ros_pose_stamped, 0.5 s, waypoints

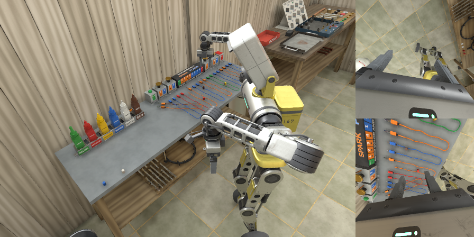R 264 -630 248, 0 0 -100, -95 30 0, 51. L 302 315 362, 0 0 -100, 0 -100 0, 110. Base. Camera 358 917 1095, 7 -75 -65, -100 -2 -9
right_pose: {position: {x: 0.2642, y: -0.6305, z: 0.2478}, orientation: {x: -0.592, y: 0.806, z: 0.001, w: 0.001}}
right_gripper: {position: 0.0505}
left_pose: {position: {x: 0.3023, y: 0.3152, z: 0.3617}, orientation: {x: -1.000, y: 0.000, z: 0.000, w: 0.001}}
left_gripper: {position: 0.1100}
base: {forward: 0.0000, left: 0.0000, turn_left: 0.000}

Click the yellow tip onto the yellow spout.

right_pose: {position: {x: 0.2674, y: -0.6293, z: 0.2475}, orientation: {x: -0.592, y: 0.806, z: 0.001, w: -0.001}}
left_pose: {position: {x: 0.3027, y: 0.3166, z: 0.3606}, orientation: {x: -1.000, y: 0.000, z: 0.000, w: 0.000}}
base: {forward: -0.0525, left: 0.0022, turn_left: -0.093}
